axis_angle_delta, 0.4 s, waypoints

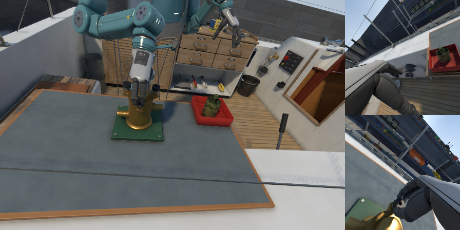R 413 -378 174, 0 0 -100, 59 -81 0, 20, tips 15 29 124, 24 64 125, 7 64 125. L 369 179 285, 0 0 -100, -100 0 0, 96, tips 15 12 123, 21 -106 124, 4 -106 125. Base. Camera 720 -654 464, -43 65 -63, 73 66 19

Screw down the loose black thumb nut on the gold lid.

right position: 0.0 -0.1 0.0; rotation: -0.05 0.03 1.00 6.6; gripper: 2.5; thumb: 0.0 -0.3 0.0; index: 0.0 0.3 0.0; middle: 0.0 0.3 0.0
left position: 0.0 0.0 0.0
